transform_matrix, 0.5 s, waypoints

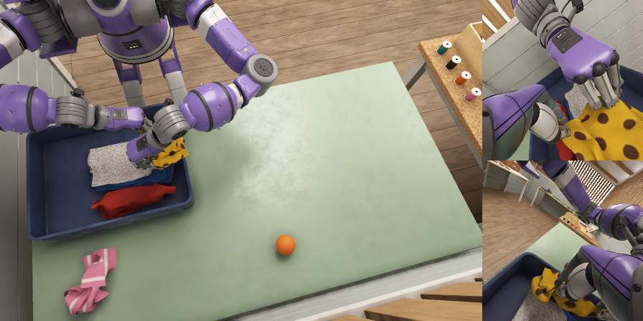R 339 -14 155, 0 17 -99, 0 99 17, 0, tips 14 39 125, 23 51 126, 3 50 126, -13 47 122. L 442 -14 155, 0 -2 -100, -1 100 -2, 0, tips 15 -36 124, 20 -50 126, 3 -48 125, -13 -47 122. Base. Camera 858 163 1040, -36 9 -93, 24 97 1
right matrix: -1.000 -0.002 -0.001 0.339 -0.002 0.986 0.170 -0.014 0.001 0.170 -0.986 0.155; gripper: 0.000; thumb: 0.014 0.039 0.125; index: 0.023 0.051 0.126; middle: 0.003 0.050 0.126; ring: -0.013 0.047 0.122
left matrix: -1.000 -0.008 0.000 0.442 -0.008 1.000 -0.022 -0.014 0.000 -0.022 -1.000 0.155; gripper: 0.000; thumb: 0.015 -0.036 0.124; index: 0.020 -0.050 0.126; middle: 0.003 -0.048 0.125; ring: -0.013 -0.047 0.122
base: 0.000 0.000 0.000

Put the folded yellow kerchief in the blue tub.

right matrix: -1.000 -0.003 -0.002 0.327 -0.003 0.959 0.284 -0.065 0.001 0.284 -0.959 0.098; thumb: 0.018 0.068 0.111; index: 0.019 0.035 0.118; middle: 0.005 0.041 0.121
left matrix: -1.000 -0.004 0.003 0.431 -0.003 0.982 0.191 -0.064 -0.003 0.191 -0.982 0.098; thumb: 0.018 -0.066 0.111; index: 0.019 -0.031 0.116; middle: 0.005 -0.041 0.121; ring: -0.013 -0.046 0.122
